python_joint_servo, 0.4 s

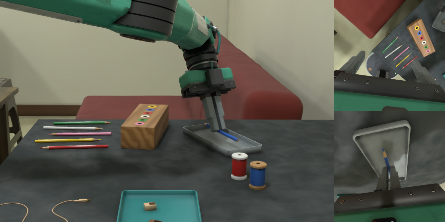R joints 76 26 -92 65 64 -100 -39, 703 -287 36, -9 -48 -87, 98 -18 0, 6. L joints 94 18 -80 90 -86 101 -108, 589 15 286, 0 0 -100, 0 -100 0, 110. Torso joints 591. Camera -65 -1138 355, 58 78 -24, 80 -60 0
right.servo_j([1.332, 0.449, -1.605, 1.135, 1.108, -1.749, -0.683])
right.gripper.move(0.006)
left.servo_j([1.644, 0.314, -1.396, 1.565, -1.504, 1.769, -1.877])
left.gripper.move(0.110)
torso.move(0.591)

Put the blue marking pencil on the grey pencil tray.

right.servo_j([1.328, 0.447, -1.605, 1.129, 1.109, -1.748, -0.687])
right.gripper.move(0.000)
